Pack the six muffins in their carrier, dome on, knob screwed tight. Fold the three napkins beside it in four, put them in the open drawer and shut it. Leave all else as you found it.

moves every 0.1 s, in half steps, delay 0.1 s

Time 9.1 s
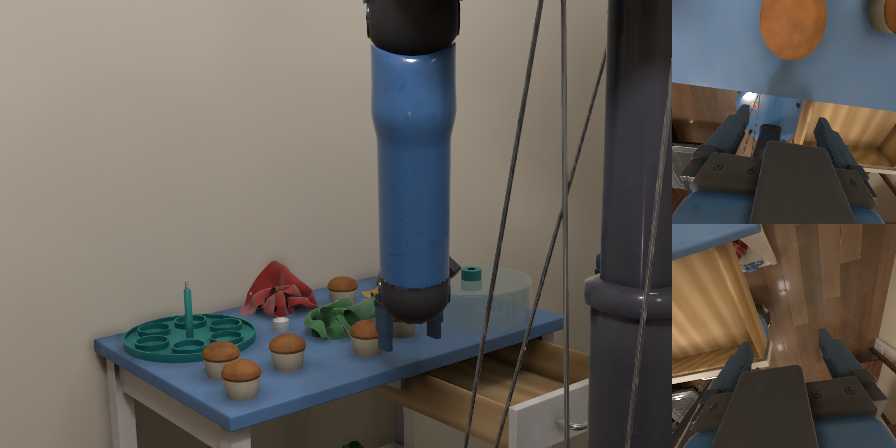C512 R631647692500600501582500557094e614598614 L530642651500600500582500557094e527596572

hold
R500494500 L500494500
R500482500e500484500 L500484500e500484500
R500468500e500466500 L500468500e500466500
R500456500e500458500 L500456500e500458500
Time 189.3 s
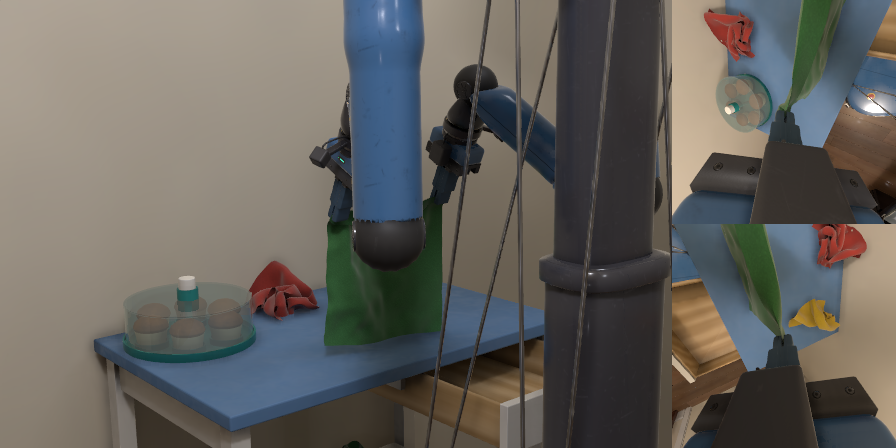C512 R547589698475590536445457571002e617577637 L501589662475590536555544429002e518577573

hold
hold
hold
hold
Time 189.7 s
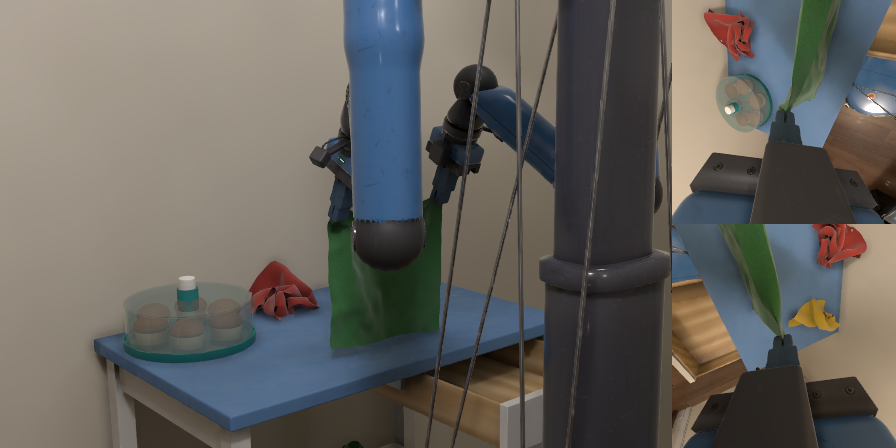C512 R547589698475590536445457571002e617577637 L501589662475590536555544429002e518577573

hold
hold
hold
hold
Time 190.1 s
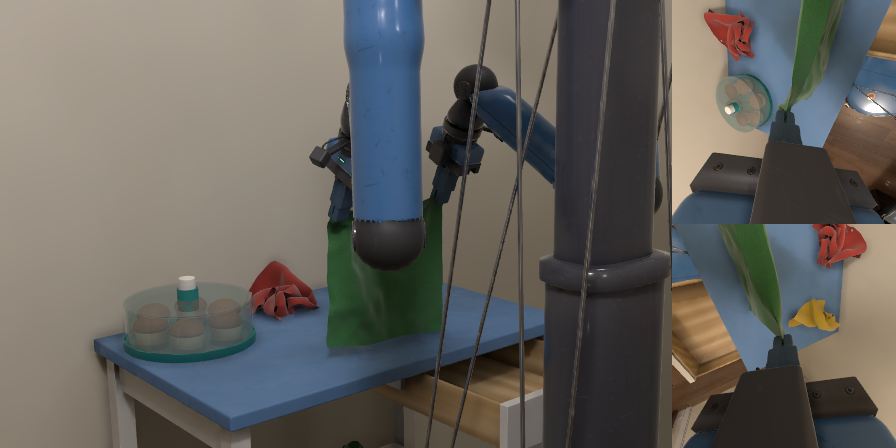C512 R547589698475590536445457571002e617577637 L501589662475590536555544429002e518577573

hold
hold
hold
hold
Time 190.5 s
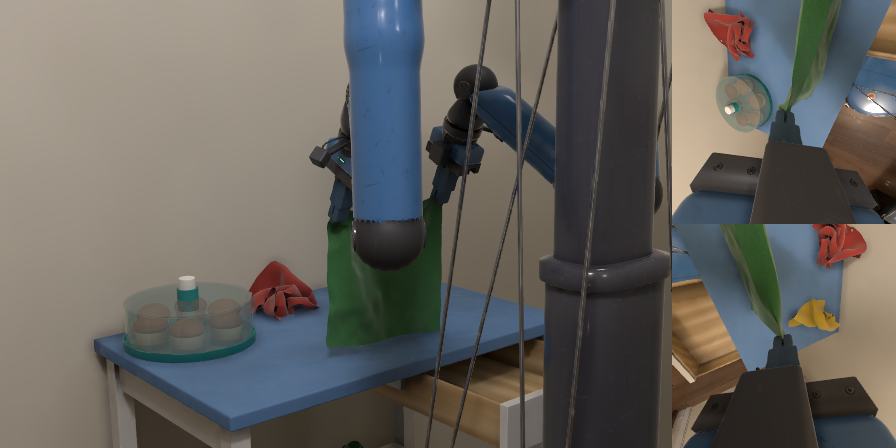C512 R547589698475590536445457571002e617577637 L501589662475590536555544429002e518577573

hold
hold
hold
hold
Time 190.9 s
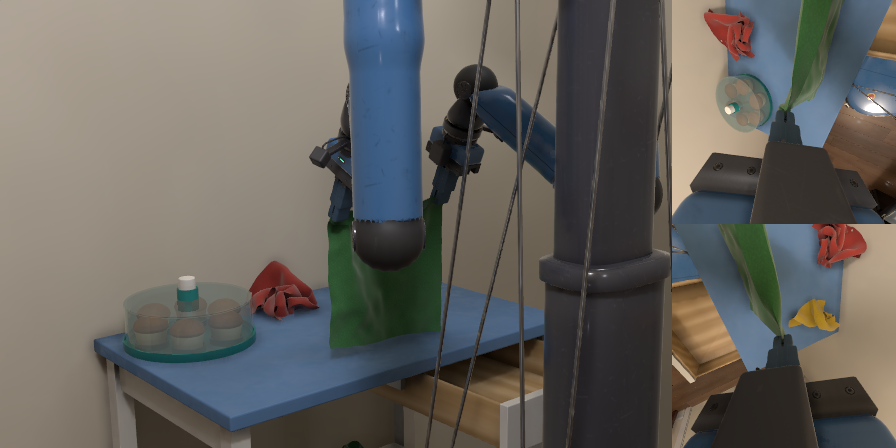C512 R547589698475590536445457571002e617577637 L501589662475590536555544429002e518577573

hold
hold
hold
hold
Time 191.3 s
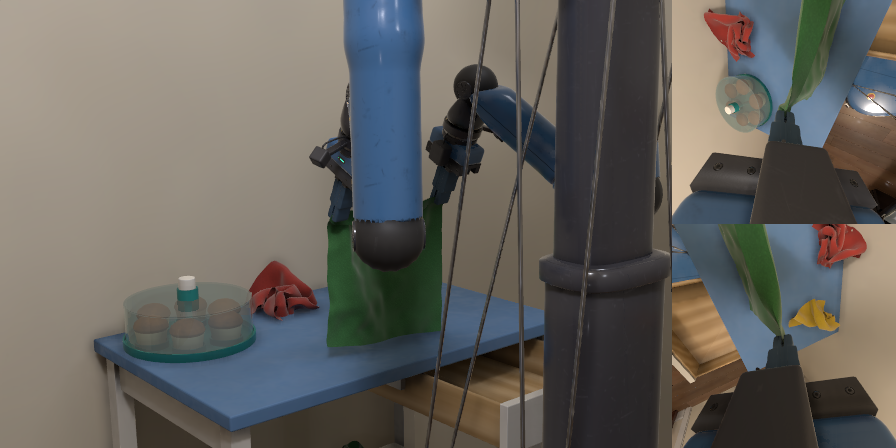C512 R547589698475590536445457571002e617577637 L501589662475590536555544429002e518577573

hold
R494510511499500498500 L492510509499500498500
R486522523497500497500 L484522522496500498500
R478530533495500497500 L477532531495500497500
R476538539493500495500 L472538538493500495500
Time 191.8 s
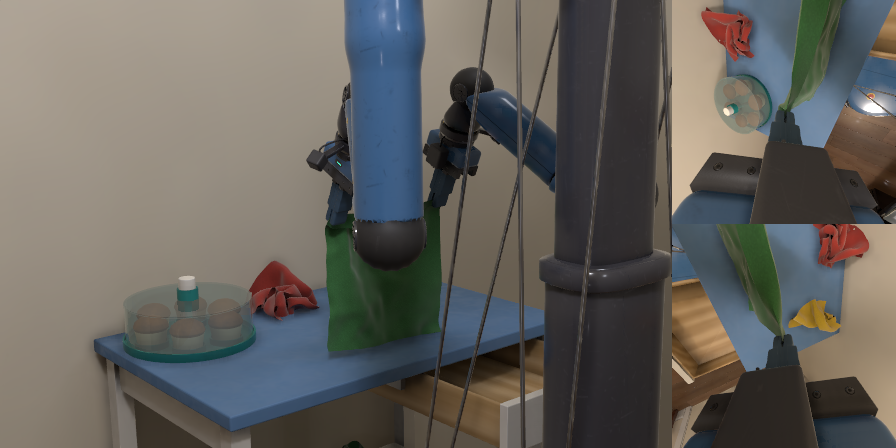C512 R545592701477591534444459572002e613578639 L499592665476591534555542428002e519578577

R475542541493500495500 L470540539493500495500
R475540538495500497500 L472540538493500495500
R476540537495500497500 L475542535495500497500
R476542537495500497500 L476542537495500497500
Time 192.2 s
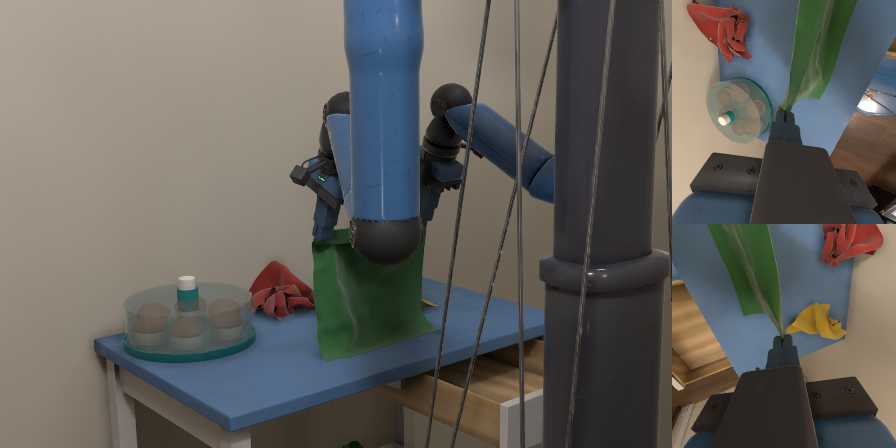C512 R539602710480593529443465574002e606578645 L492602674480594529557535426002e518578585

R475542535495500497500 L475542535495500497500
R475542535495500494500 L473542536496500495500
R475542538496500495500 L475542538496500495500
R475542538495500497500 L475542538495500497500
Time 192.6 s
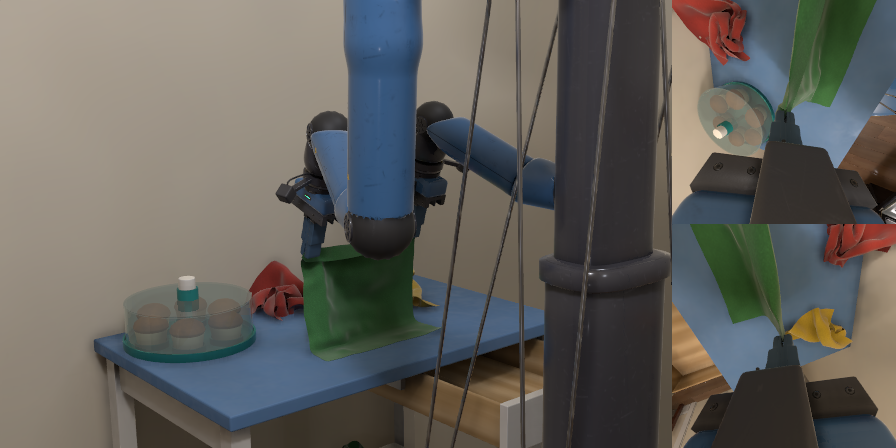C512 R534611718483595525441470575002e599577652 L487611682483595525558530424002e515577594

R475542538495500497500 L475542535495500497500
R473542536495500497500 L475542535495500497500
R475542535495500497500 L476542537495500497500
R476542537495500497500 L475542538495500497500
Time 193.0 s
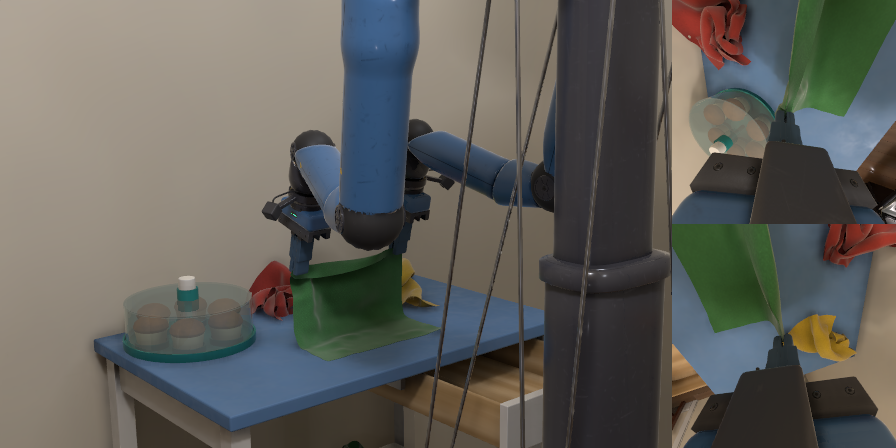C512 R528621727486597521441475577002e591575660 L481621690486597521559525423002e512575604

R476542537495500497500 L473542536493500495500
R473542536495500497500 L475542535493500495500
R473542536495500497500 L476542537496500495500
R476540537495500497500 L476542537496500495500
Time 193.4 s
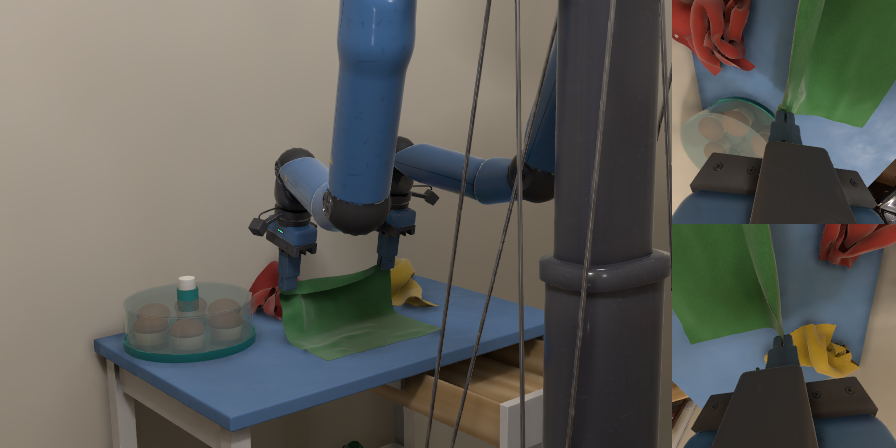C512 R522631735489598516440480578002e583571669 L475631699489598516559519422002e507571615

R478536533495500497500 L476538534495500497500
R480532528496500495500 L478534530496500498500
R484526522497500497500 L484526522
R489518515 L491516514499500498500
